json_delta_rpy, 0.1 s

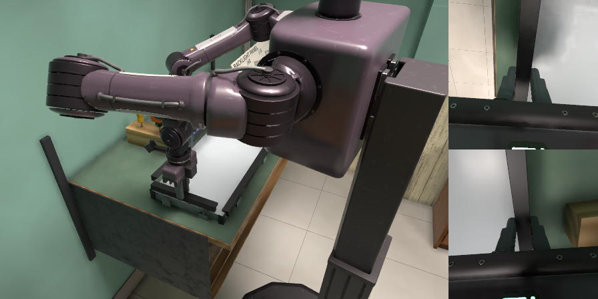R 528 -79 83, 0 0 -100, 99 13 0, 21. L 380 115 79, 1 0 -100, 17 -99 0, 21. Base. Camera -133 623 755, 47 -66 -59, -82 -57 -1

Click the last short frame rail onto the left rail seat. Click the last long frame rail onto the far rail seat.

{"right": {"position": {"x": 0.8, "y": 1.0, "z": -7.7}, "grip": 0.00}, "left": {"position": {"x": -0.3, "y": -0.2, "z": -5.6}, "grip": 0.00}}
